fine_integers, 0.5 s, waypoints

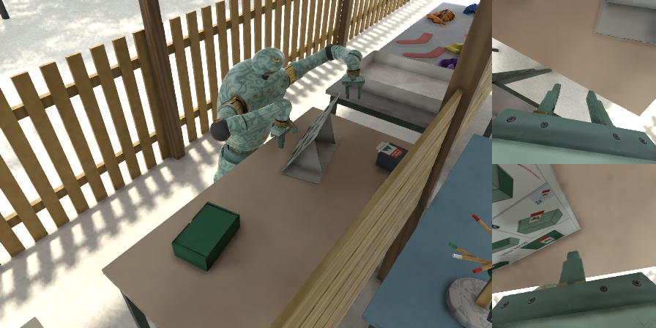R 446 -235 147, 0 0 -100, 0 -100 0, 0. L 521 339 171, 21 -6 -98, -96 -22 -19, 50. Base. Camera 1200 -1357 1178, -50 57 -65, 77 64 -3
44604,-23542,14720,-31393,-54,-29,0,52062,33889,17109,-23723,19021,-3081,5001,0,0,0

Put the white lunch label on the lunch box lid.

44621,-23565,14704,-31388,-53,-13,0,65655,28620,17164,-20975,20505,-6059,5001,-1,-4,-1
